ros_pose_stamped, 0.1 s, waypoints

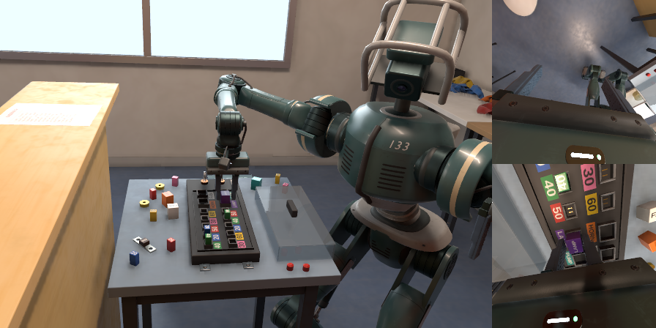R 351 -287 59, 0 0 -100, 84 -54 0, 32. L 391 408 262, 0 0 -100, 0 -100 0, 110. Base. Camera 1020 496 620, -62 -66 -41, -75 66 6
right_pose: {position: {x: 0.3512, y: -0.2869, z: 0.0595}, orientation: {x: 0.877, y: 0.481, z: -0.001, w: 0.000}}
right_gripper: {position: 0.0316}
left_pose: {position: {x: 0.3914, y: 0.4080, z: 0.2616}, orientation: {x: -1.000, y: 0.000, z: 0.000, w: 0.000}}
left_gripper: {position: 0.1100}
base: {forward: 0.0000, left: 0.0000, turn_left: 0.000}

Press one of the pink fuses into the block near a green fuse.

right_pose: {position: {x: 0.3517, y: -0.2869, z: 0.0610}, orientation: {x: 0.875, y: 0.485, z: 0.001, w: 0.000}}
left_pose: {position: {x: 0.3916, y: 0.4079, z: 0.2613}, orientation: {x: -1.000, y: 0.000, z: 0.000, w: 0.000}}
base: {forward: -0.0005, left: -0.0001, turn_left: 0.000}
